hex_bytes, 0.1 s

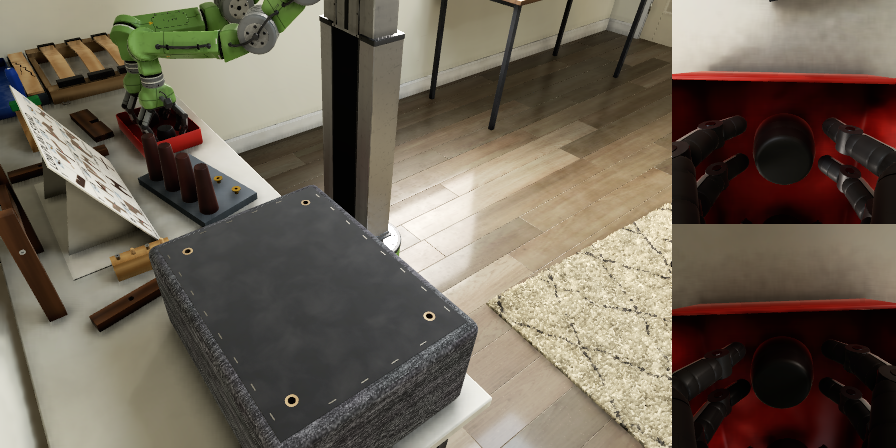R -565 707 1367, 0 100 0, 80 0 60, 62, tips 18 -39 146, 18 39 146, -18 39 146, -18 -39 147. L -491 706 1267, 0 100 0, -80 0 -60, 62, tips 18 39 147, 18 -39 146, -18 -39 146, -18 39 146. Base. Camera 744, 0 64 77, 100 0 0

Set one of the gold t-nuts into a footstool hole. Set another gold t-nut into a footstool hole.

7FC7FD7DF8008008008158008008008008008008008008008008008008027FB7DE80080080080D800800800800800800800800800800800800800800800
